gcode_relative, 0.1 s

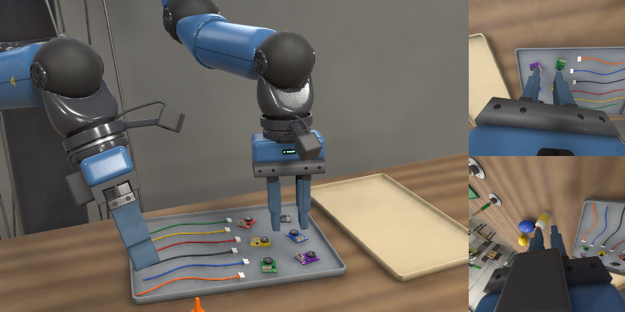R 587 -150 113, 50 6 -87, -81 39 -44, 17. L 600 79 76, 13 -3 -99, -64 -77 -6, 28. Base. Camera 1019 -391 455, -69 60 -41, 66 75 1

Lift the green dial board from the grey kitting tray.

T2 G91 G1 X-3.2 Y-7.8 Z-8.8 A0.3 B1.9 C0.0 S27.8
